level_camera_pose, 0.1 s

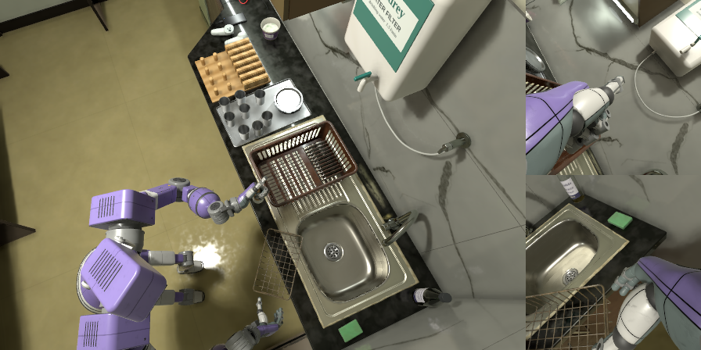R -3 1303 -44, 4 64 77, 78 45 -42, 81, tips 15 -1 124, 21 95 126, 4 95 125, -12 96 122. L 15 1153 349, 97 -6 -23, -23 5 -97, 0, tips 65 -95 80, 22 -40 59, 5 -39 58, -12 -37 51. Base. Camera 2293, -2 94 35, 100 2 0
R499826239504564577578545458081t500500500i500500500m500500500r500500500 L504788337597494477477505403000t500500500i500500500m500500500r500500500 B500500500

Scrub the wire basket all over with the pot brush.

R499827239507565576567553448081 Lt499500500i500497498m500496496r499497498
